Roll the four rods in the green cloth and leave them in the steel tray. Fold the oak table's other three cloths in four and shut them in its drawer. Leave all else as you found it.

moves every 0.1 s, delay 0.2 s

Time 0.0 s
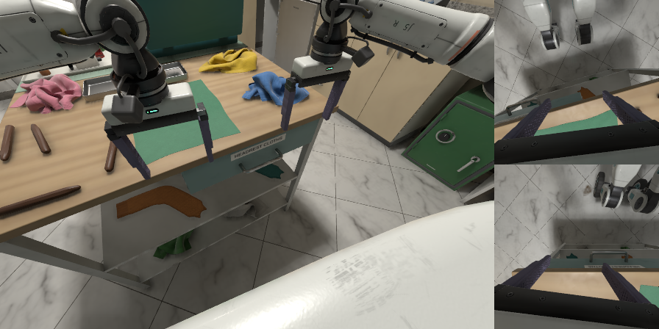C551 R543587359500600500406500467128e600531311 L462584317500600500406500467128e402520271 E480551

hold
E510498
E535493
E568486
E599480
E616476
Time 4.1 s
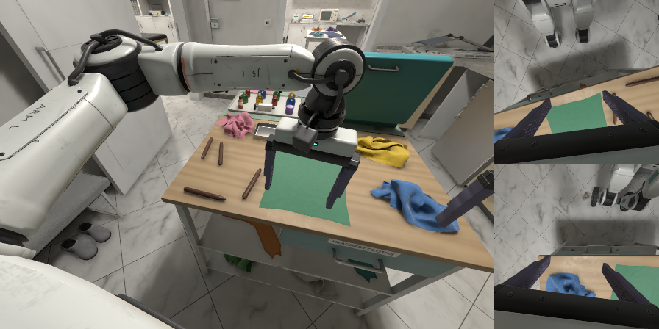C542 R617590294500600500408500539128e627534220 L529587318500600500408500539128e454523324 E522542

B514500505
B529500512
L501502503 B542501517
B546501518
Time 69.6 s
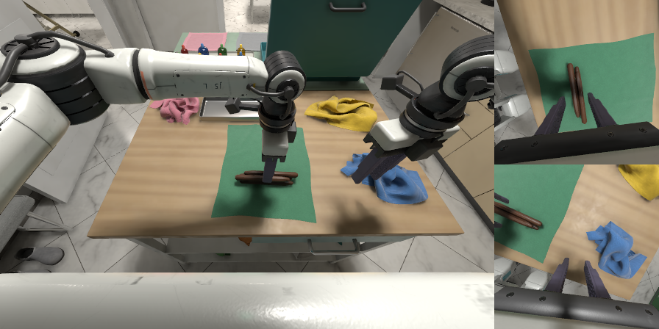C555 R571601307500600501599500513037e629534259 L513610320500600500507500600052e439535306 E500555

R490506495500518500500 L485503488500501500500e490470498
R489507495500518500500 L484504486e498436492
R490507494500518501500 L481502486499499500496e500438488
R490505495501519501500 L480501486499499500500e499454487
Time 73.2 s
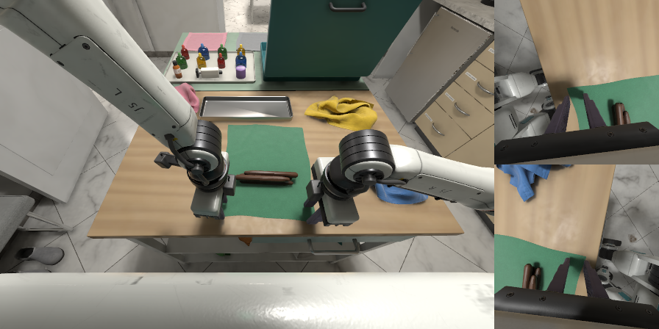C555 R541622293500600505504505400034e613567272 L482621297500600504516496599033e451486287 E500555

R500501500500486500503 L499503500500514500503
R500501500499488499500 L499503500500512501500
R500501501499491499500 L499502501500510501500
R500501500500495500500
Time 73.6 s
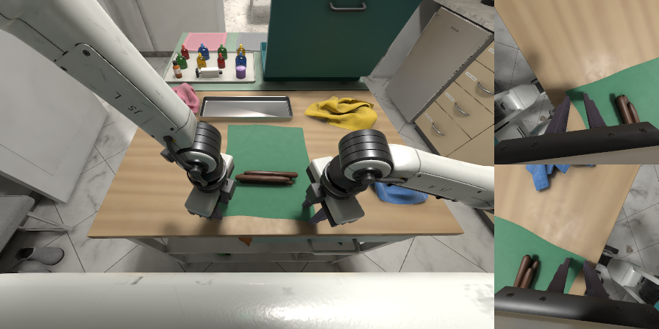C555 R541623294500600504525504403034e613567273 L482623297500600504537497593033e449488289 E500555

L500500500
hold
hold
hold
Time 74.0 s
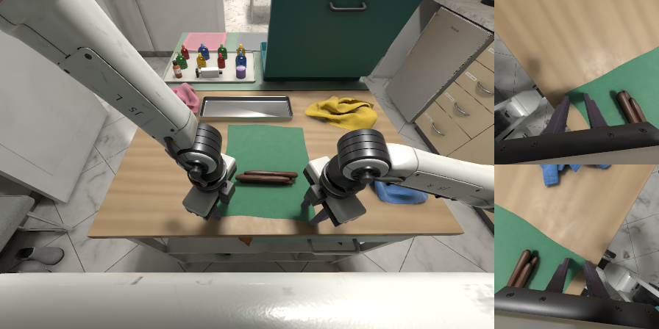C555 R541623294500600503531503405037e613566273 L482623298500600504543497590036e449488289 E500555

hold
L500500500500501500500e491504504
Le477512511
R500500501 Le466519516
Le462525516
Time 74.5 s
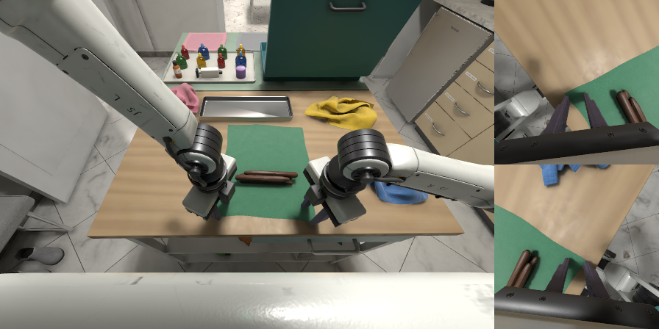C555 R541623294500600503531503405037e613566272 L482623297500600504544497590036e444490291 E500555

L500501500e462529515
Le464534514
L500500500e466535511
Le468537508
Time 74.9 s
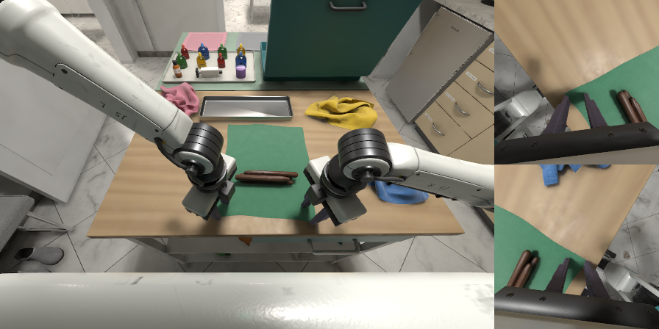C555 R541623294500600504531503405037e613566272 L482623297500600504544497590036e428503298 E500555

Le471541506
Le474543504
Le479544502
Le481544499
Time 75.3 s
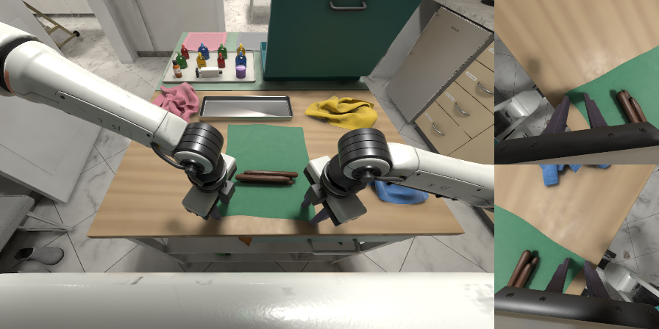C555 R541623294500600503531503405037e613566272 L482623297500600504544497590036e415521301 E500555

Le485538496
Le492521497
Le495512498
Le495512498
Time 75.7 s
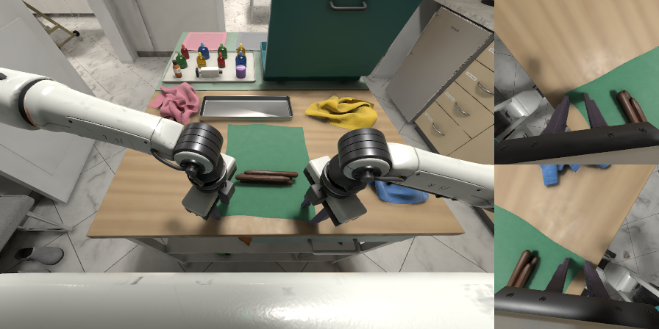C555 R542623294500600503531503405037e613566272 L482622297500600504544497590036e410533301 E500555

Le495512498
Le495513498
Le495513498
Le495513498
R500501500 L500501500
R500503500 L500503500
R500504500 L500504500
R500505500 L500505500
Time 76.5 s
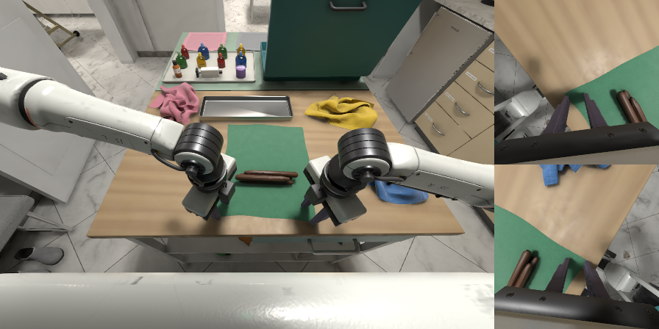C555 R541623294500600503531503405037e613567272 L482623297500600504544497590036e410533301 E500555

R500505500 L500505500
R500505500 L500505500
hold
L500505500
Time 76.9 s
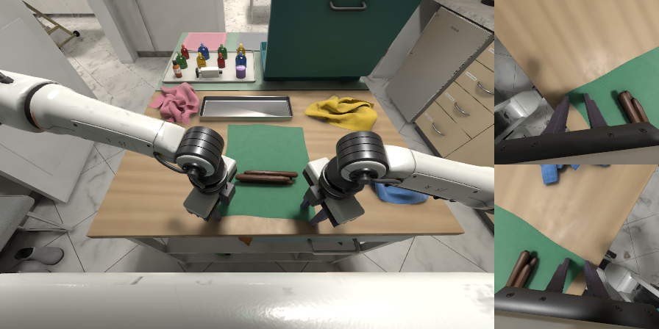C555 R541624294500600504531503405037e613567272 L482624298500600504544497590036e411534302 E500555

hold
hold
R500504501500500500494 L500504501500499499495
R500503502500500500489 L501503502500499499490
R499503503 L501503503
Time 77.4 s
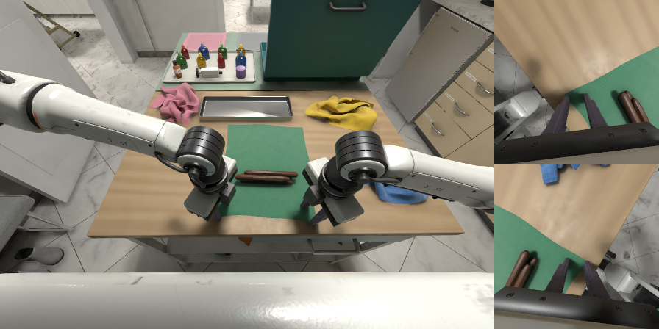C555 R541624294500600503531503405037e613567273 L482624298500600503544497590037e411534302 E500555

R499503504500500500484 L501503504500500500485
R499503504 L501502504
R499503504500500501481 L501502504499500499492
R499503504499500501493 L501502504
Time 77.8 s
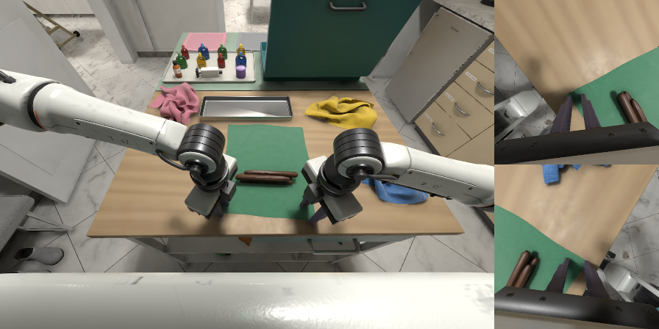C555 R541624295501600502531502405022e612567273 L482624299500600503543498590022e411534302 E500555

R499503503499500500492 L501502503500500500497
R499502503 L502502503500500500500
R499502503500500500495 L502502503499500500494
R499502503500500500495 L501502503499500500494
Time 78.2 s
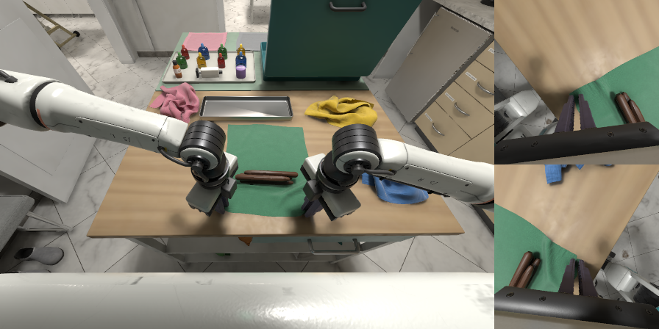C555 R541624296500600501531501405009e612567274 L483624300500600502543498590012e411534302 E500555

R499502503 L501502503
R499502503499500500500 L501502503
hold
R500502502
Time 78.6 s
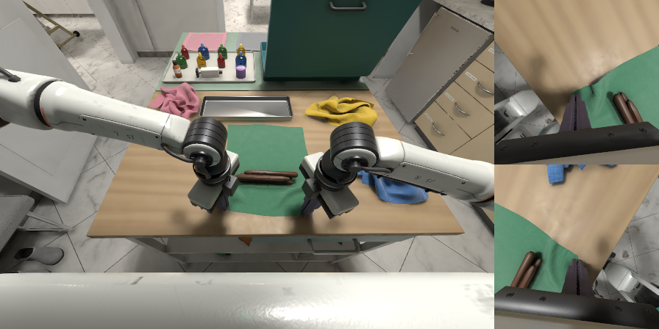C555 R540624297500600500531500405002e611567275 L483624301500600501544499590002e412535302 E500555

L500502501
L500502502499500500500
hold
hold
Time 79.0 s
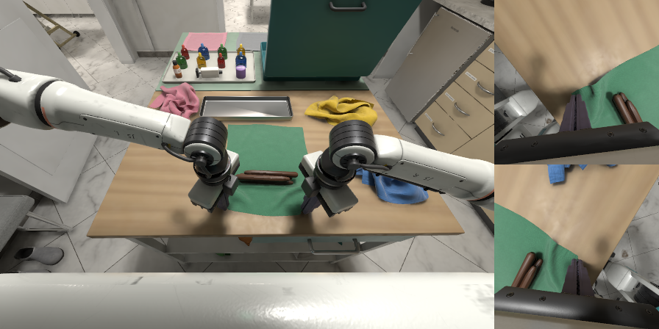C555 R540624297500600500531500405002e611567275 L483624301500600501544500590001e412535302 E500555

L500502500
R500502501500500500512 L500502500500500500513
R500501501 L500501500
R500500501500500500532 L500499500500500500533
R500497500 L500496500
R500494500 L500494500
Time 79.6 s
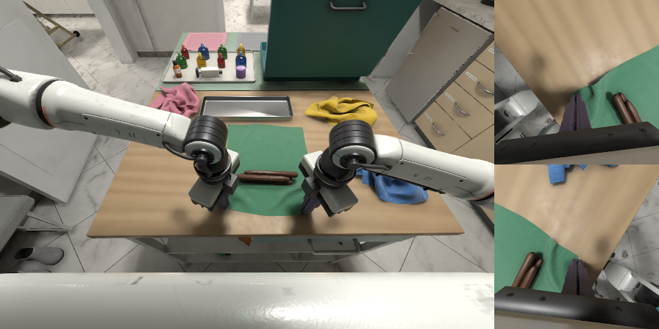C555 R540624298500600500531500405017e611567275 L483624301500600500544500590001e412534302 E500555

R499494502 L501495502
R498497504 L502498504
R498499506 L503499506
R498500507 L503499507
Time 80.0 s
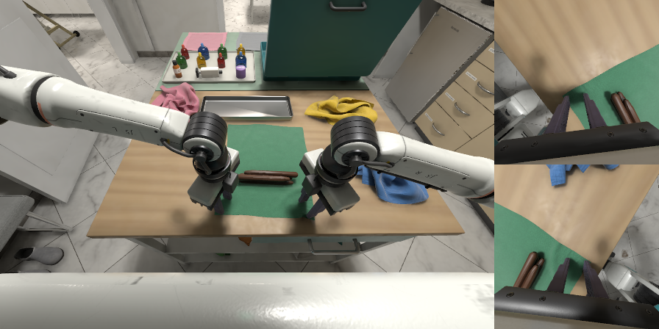C555 R540622298500600500531500405034e611566276 L484622302500600500544500590034e412534302 E500555

R498500507 L503500506
R498500505 L502500504
R499501503 L501501503
R500503501 L501503501
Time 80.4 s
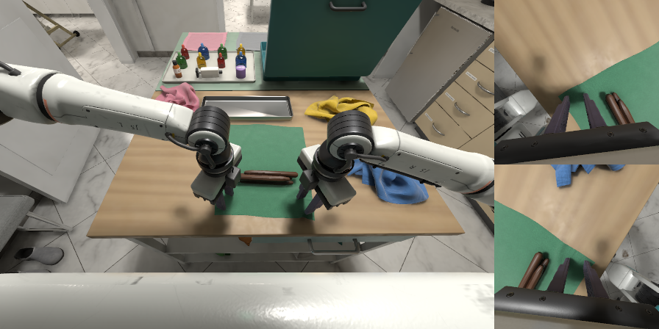C555 R539622301500600500531500405034e609567277 L485622304500600500544500590034e413534302 E500555

R500505500 L500505500
R500505500 L500506500
R500505500 L500506500
R500505500 L500504500
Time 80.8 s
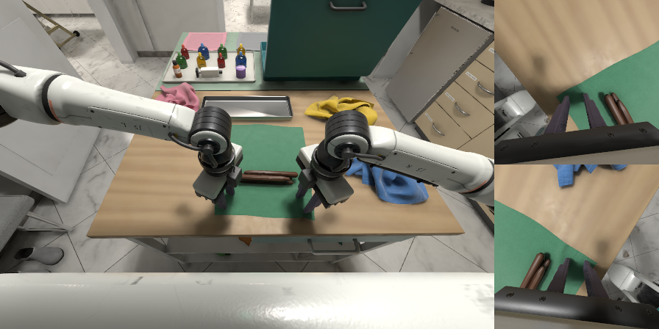C555 R539624301500600500531500405034e609567277 L485623305500600500544500590034e413535302 E500555

L499503500
hold
hold
R500503499500500500492 L499503499500500500491
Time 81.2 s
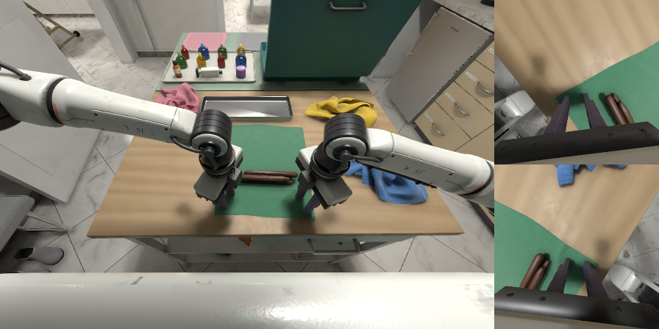C555 R539624302500600500531500405034e609567277 L485624305500600500544500590034e413535303 E500555

R501503498500500500490 L499503498500500500490
R501503497
R501503497 L498503498501500500490
R501503497 L498503498
R501503497500500500490 L498503498500500500493
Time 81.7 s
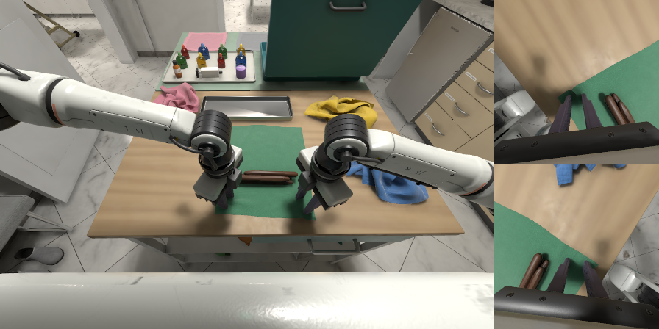C555 R539624301500600500531500405025e609567276 L485624304500600501544499590017e413535302 E500555

R501503497500500500490 L498503497
R502503498500500500493 L498503497500500500495
R502503497499500500493 L498503497499500500495
L498503498
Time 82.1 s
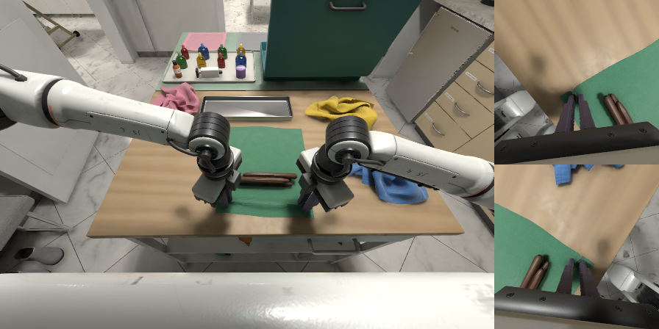C555 R539624300500600500531500405008e610567276 L485624303501600501544499590003e412535302 E500555

R502503498 L497503498
R502503497 L497503498500500501500
hold
L498503498
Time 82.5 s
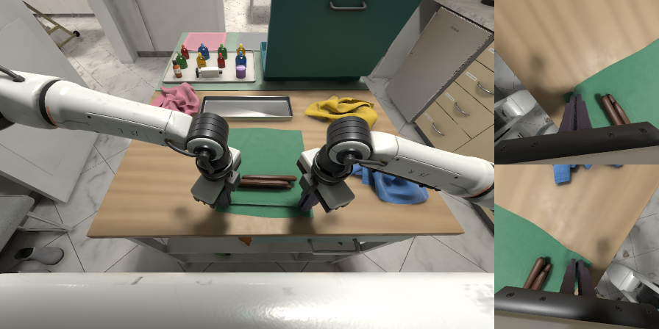C555 R539624299499600500531500405007e610567276 L485624303501600501544499590003e412535302 E500555

hold
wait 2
R501501498500501499523 L499501498499500501527
R500499498 L500499498
R500498499 L500498500
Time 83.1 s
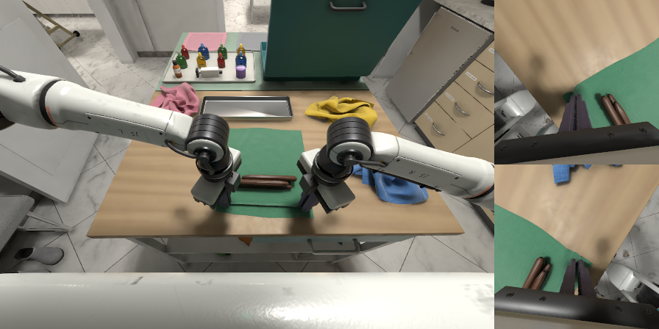C555 R539624299500600500531500405007e610568276 L485624303501600501544499590003e412535302 E500555

R500498500 L500498500
R499498500 L500498500
R500497500500499500500 L500497500
R500491500500496500500 L500491500500503500500
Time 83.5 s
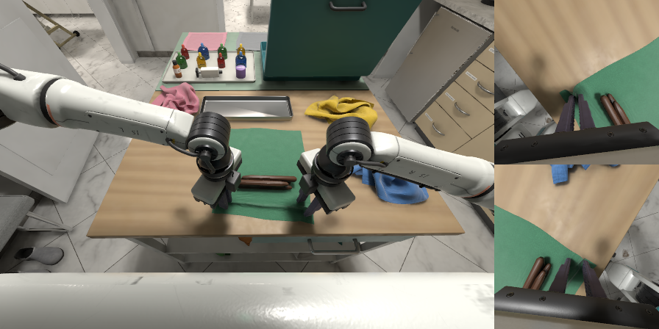C555 R539624299500600500531500405030e610567276 L485623302500600500544500590029e413535302 E500555

R500485500500493500500 L500485500500507500500
R500483500500489500500 L500483500500511500500
R500485500500485500500 L500485500500514500500e500488499
R500491500500483500500 L500491499500516500500
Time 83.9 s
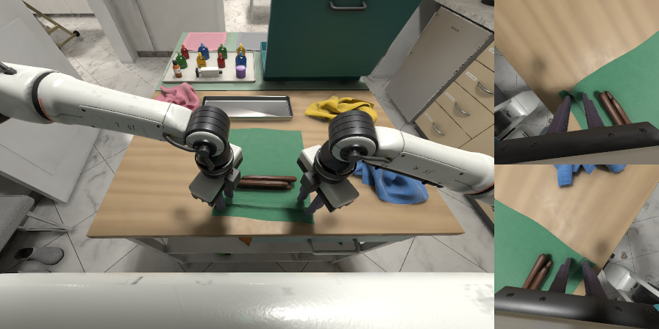C555 R539619299500600500538500408030e610565278 L485619302500600501550500586030e412532302 E500555

R500498499499481500500 L500497499500519500500
R501501499499477500500 L499501498500523500500
R501501498500474500500 L498502498500526500500
R501501496500471500500 L498501497500529500500
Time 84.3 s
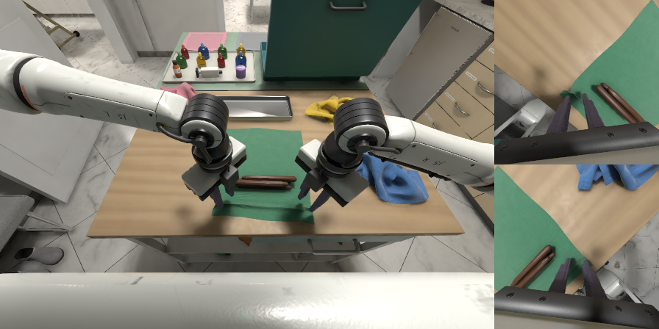C555 R539616298500600500562500422030e610563278 L485615302500600501572500570030e412529301 E500555

R501501496500468500500 L498501496500531500500
R502501496500465500500 L498501495500534500500
R502501495500464500500 L498502495500536500500e497497499
R502501495500462500500e505493498 L497502495500538500500e498496498
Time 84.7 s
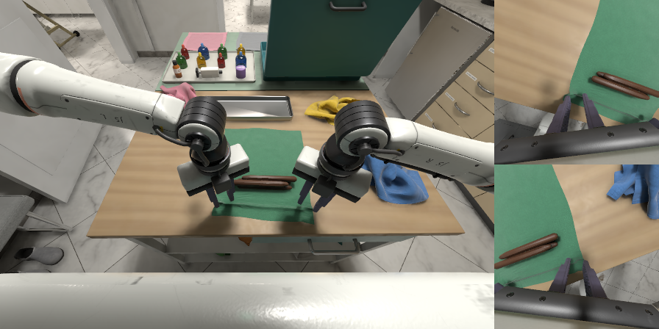C555 R540616297500600500591500459030e611561278 L484616300500600501595499531030e410530301 E500555

R502501495500461500497e506493498 L497501495500539500497
R502502494500461500500e505494498 L497501494500540500500
R502502494500460500500 L497501494500540500500
R502501495500461500500 L497501494500539500500
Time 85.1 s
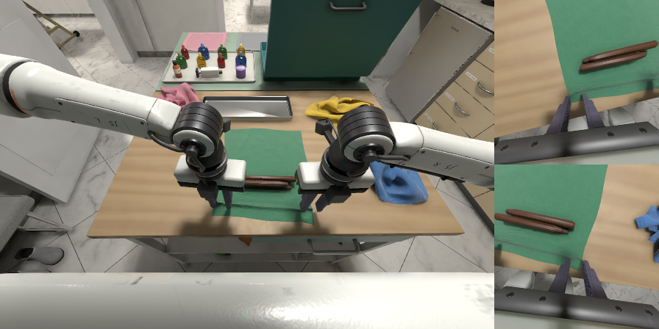C555 R541617295500600500599500516030e613559277 L482617298501600500596499472030e409529301 E500555

R502501495499462500500 L496502494500539500500
R502502494499462500500 L496502494500538500500
R502502494500463500500 L497501494500536500500
R502501495500466500500 L498501494500534500500e499496499
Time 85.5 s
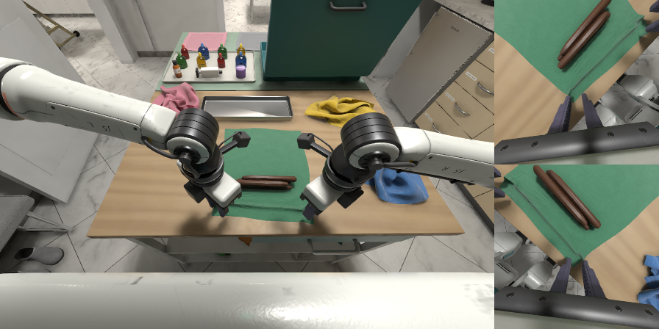C555 R541617292500600500573500569027e614557276 L481617295501600500563500423027e408529300 E500555

R502501496500469500500 L497501495500532501500
R502501496500472500500e505495497 L498501495500529501500
R501501496500474500500e504493498 L498501495499526500500
R501501497500478500500 L498501496499522500500
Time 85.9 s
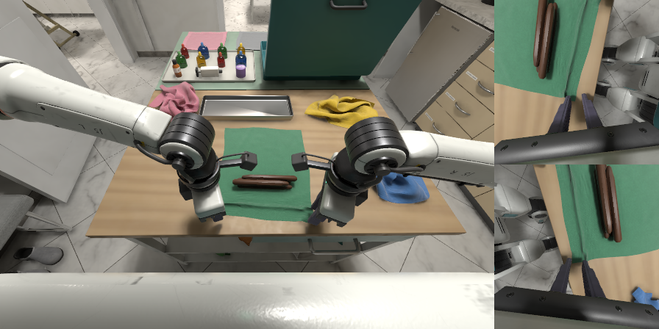C555 R542617290500600500530500595027e616555275 L479617293500600500517500402027e408527300 E500555

R501501498500483500500 L498501498500517500500
R501500498500490500500 L499501499500509500500
R500500499 L500500500500503500500
hold
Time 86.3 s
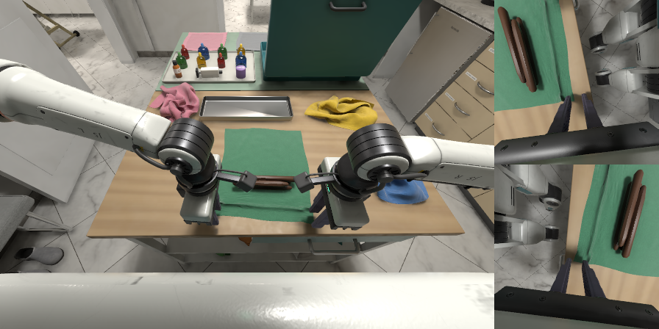C555 R543618289500600500500500600027e617555275 L479618292500600499487499401027e408528300 E500555

hold
R498502502499502500497 L501503504500498500497
R496505504500504500500 L502505508
R495507506500505500500 L502506510500498500500
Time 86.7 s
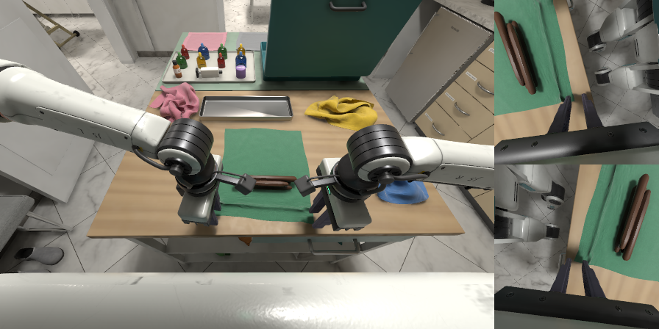C555 R543618289500600500499500600027e616555275 L479618292500600499486499401027e408528300 E500555

R495507506500505500500 L502507511500497500500
R496506505500504500500 L502507510500497500495
R497506504 L501506507
R498506502 L501506504
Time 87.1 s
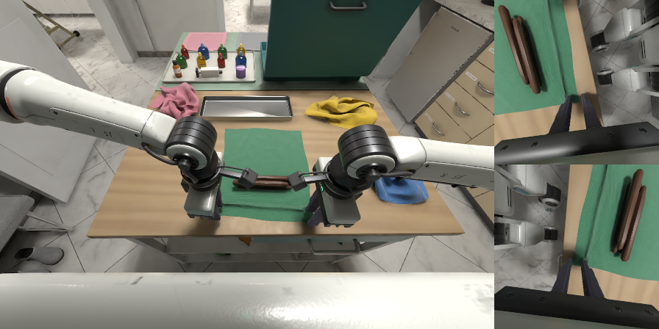C555 R541621291500600500506500600024e614557277 L480621296500600499490499400022e409530300 E500555

R500505500500501500497 L500506501
R500505500 L500505500
R500505500 L500504500
R500504500 L500504500
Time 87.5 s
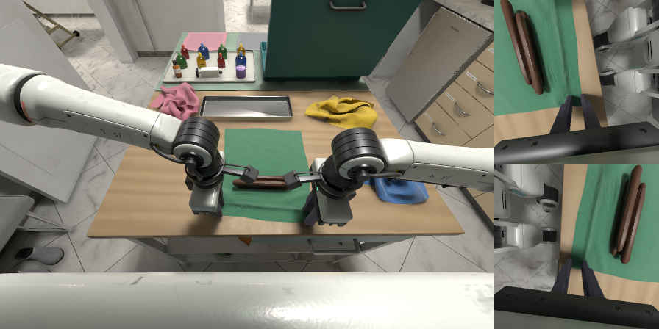C555 R540624292500600500508500600024e613558277 L480624298500600499491499400022e409531301 E500555

R500503500 L500503500
hold
hold
hold
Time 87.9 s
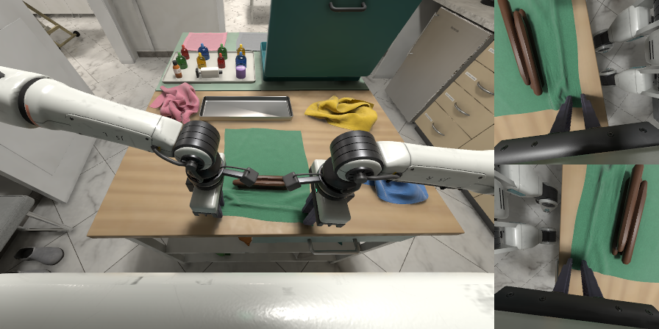C555 R540624292500600500508500600021e613558277 L480624298500600500491500400022e409532301 E500555

hold
R500503499500500500496 L500503499500499500496
R500503499500500500491 L500503499500499500490
L500503498499500500490
R501503499500500500497
R501503498 L500503498
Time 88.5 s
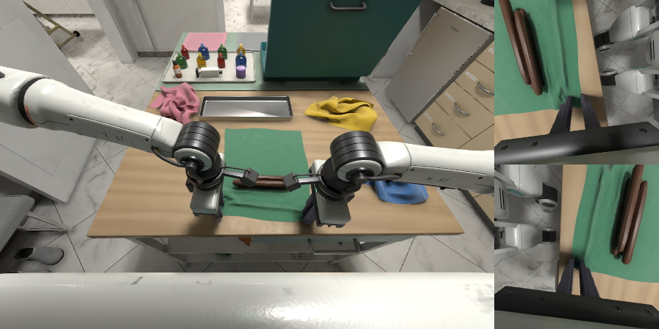C555 R540624292500600500508500600013e613558277 L480624298500600500492500400013e410532301 E500555

R500503498500500500495 L499503498500500500494
R500503498499500500495 L499503497500500500494
R501503498 L499503497499500500494
hold
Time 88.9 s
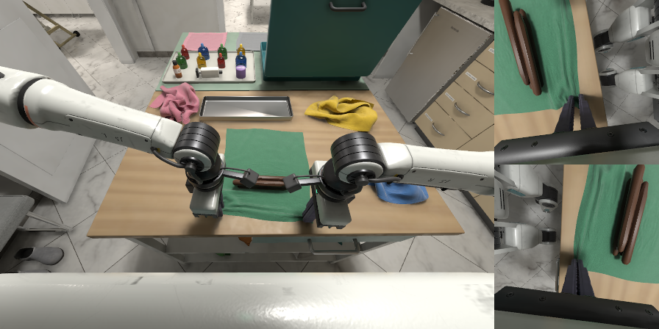C555 R540624291500600500508500600002e613558277 L480624297500600500492500400012e409532301 E500555

R500503497 L500503498
hold
hold
L499503498500500500495
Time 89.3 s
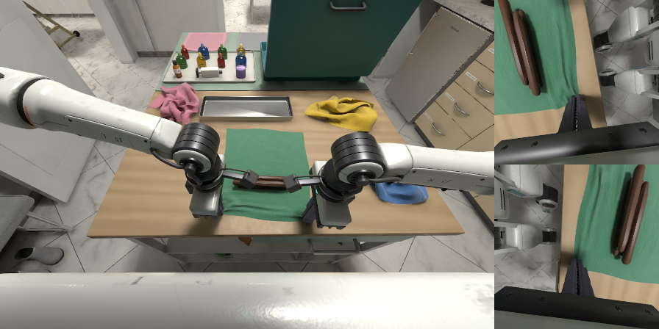C555 R540624291500600500508500600002e613558277 L480624297500600500492500400003e409532301 E500555

hold
L499503499499500500500
hold
hold
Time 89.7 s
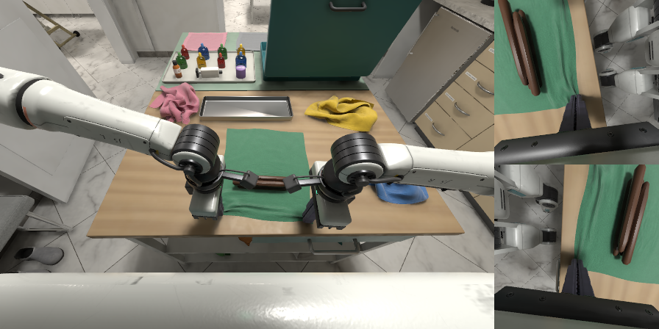C555 R540624291500600500508500600002e613559277 L480624297500600500492500400002e409532301 E500555

R502497500 L500497500499500500500
R503492503498500500500 L502491502498500500500
R502486506497500500500 L503486505497500500500
R502484508497500500500 L502484506497500500500
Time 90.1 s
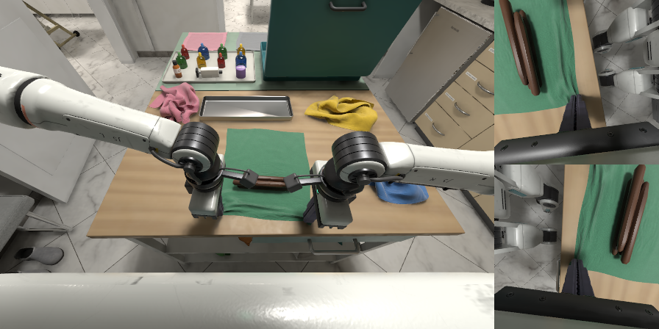C555 R540623291500600499508501600002e614557277 L481623297500600499491499400002e409531301 E500555

R501484510496500500500 L501484507496500500500
R500484512495500500500 L500484510495500500500
R500485514493500500500 L499485513493500501500
R500486515493500500500 L500486515492500500500
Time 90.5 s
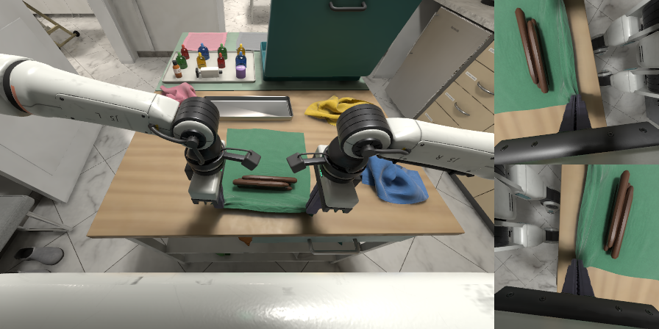C555 R541616296500600493508507599002e613554279 L481615300500600492491492401002e409528300 E500555

R500488515493500500500 L500489515493500500500
R499490516493500500500 L500491514493500500500
R499492516493500499500 L500492515493500500500
R500494516493500499500 L500493516493500500500
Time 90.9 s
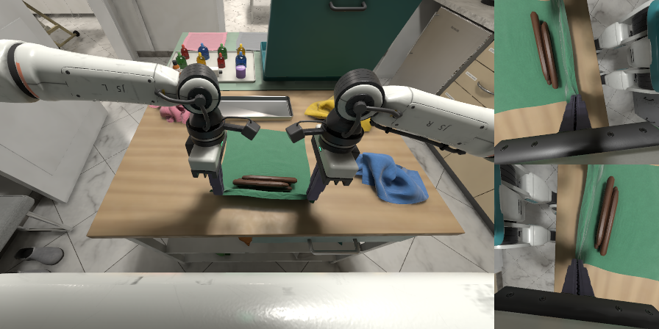C555 R541610303499598481508519598002e609552284 L481610307500598481492481402002e410528301 E500555

R500496517493500500500e489490511 L500495516493500500500
R500497517492500500500e488486512 L500498516492500500500
R500500518492500500500e486488512 L500501518491500500500
R500504519491500500500e482491513 L499503519491500500500
